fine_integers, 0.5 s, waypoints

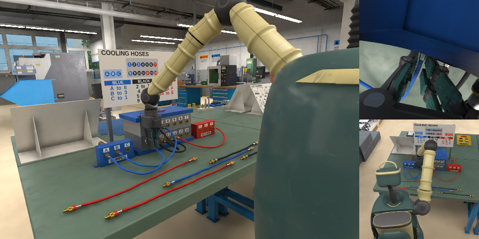R 773 -258 60, 0 0 -100, -25 -97 0, 16. Base. Camera 73 458 391, 59 -78 -21, -80 -59 -3
77264,-25833,6029,31168,-3914,70,1559,0,0,0

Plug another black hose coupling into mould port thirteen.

77075,-25759,8566,31173,-3882,122,2233,2,2,5
